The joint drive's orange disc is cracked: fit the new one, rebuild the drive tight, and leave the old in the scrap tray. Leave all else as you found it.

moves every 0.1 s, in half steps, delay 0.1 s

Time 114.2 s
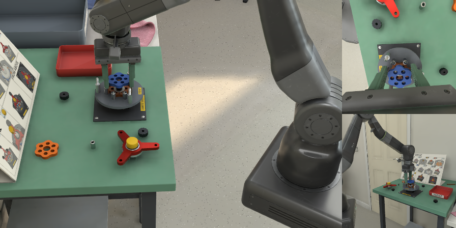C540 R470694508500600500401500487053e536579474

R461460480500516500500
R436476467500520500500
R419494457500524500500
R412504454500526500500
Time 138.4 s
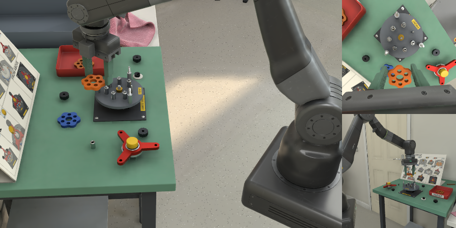C540 R461687507500600499586500449053e534580475

R552516561502484500500
R537532543500486500500
R519544521
R507546505
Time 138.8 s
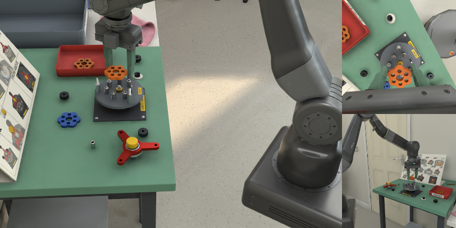C540 R470691518500600500591500459053e536580479

R502528500
hold
hold
hold
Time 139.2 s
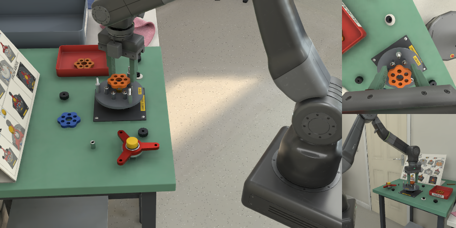C540 R471697519500600500591500459053e533582480

hold
hold
hold
R500500498
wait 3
R504502499498500502507
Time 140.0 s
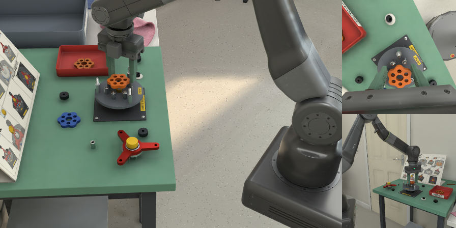C540 R471697519500600500591500459053e532582480

R504508501496500503500
R504516501494500503500
R502520500493500505500
R502518500491500505500
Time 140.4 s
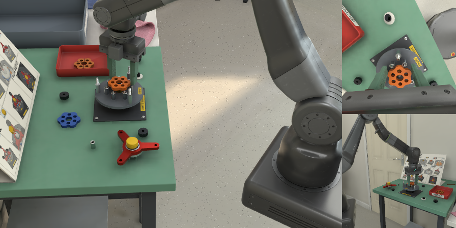C540 R471700519498600496591500459053e532582481

R502512500492500503500
R502508500
R502504498
R502502498502500500500
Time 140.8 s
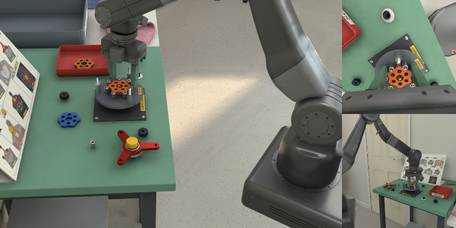C540 R471703519496600492591500459053e531584484

R500502498506500497500
R500502500508500497500
R502502500508500497500
R502504500508500497500
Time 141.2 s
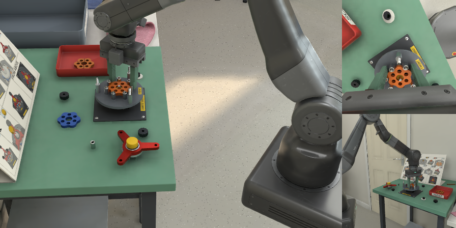C540 R471704519498600496591500459053e530584483

R502504500508500497500
hold
hold
hold
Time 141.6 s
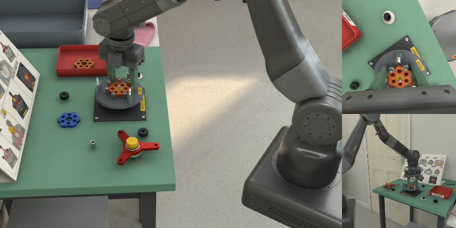C540 R471705519500600500591500459053e529584481

R502500500500500500510
R502500500500500500507
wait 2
R502498500
hold
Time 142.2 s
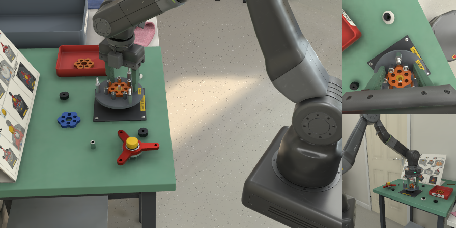C540 R471705519500600500591500459063e529584481

hold
hold
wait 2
R502494502
R504488501
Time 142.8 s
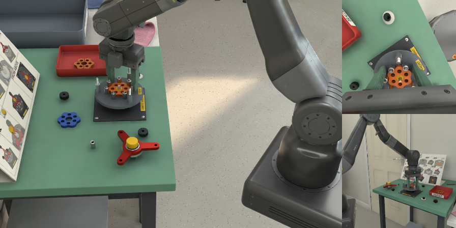C540 R471705519500600500591500459060e529584481

R504472501
R502458502
R502448500
R503444504500498500478
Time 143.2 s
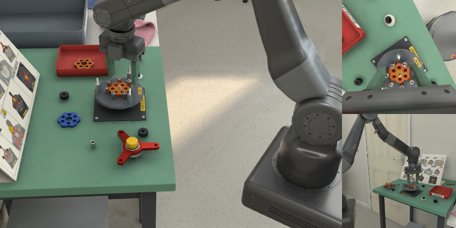C540 R471698520500600500591500459060e532582481

R510448527500486500500
R518458554500474500500
R524478579500466500500
R528500593500464500500
